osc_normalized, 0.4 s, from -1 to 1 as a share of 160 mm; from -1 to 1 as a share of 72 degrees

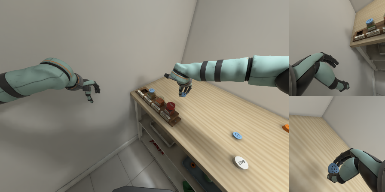R 604 -192 116, 0 -1 -100, 63 -78 1, 30, tips 13 17 104, 18 59 105, 3 60 105. L 490 275 177, 0 0 -100, -100 0 0, 57, tips 13 -5 105, 18 -74 106, 3 -74 105. Base. Camera 159 7 496, 73 5 -68, 6 -100 -1

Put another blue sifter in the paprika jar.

[-0.081, 0.608, 0.097, -0.001, -0.001, 0.104, 0.63, 0.000, 0.000, 0.000, 0.000, 0.000, 0.000, 0.000, 0.000, 0.000, 0.000, 0.002, 0.000, 0.000, 0.000, 0.000, -0.41, 0.000, 0.000, 0.000, 0.000, 0.000, 0.000, 0.000, 0.000, 0.000, 0.000, 0.000, 0.000]
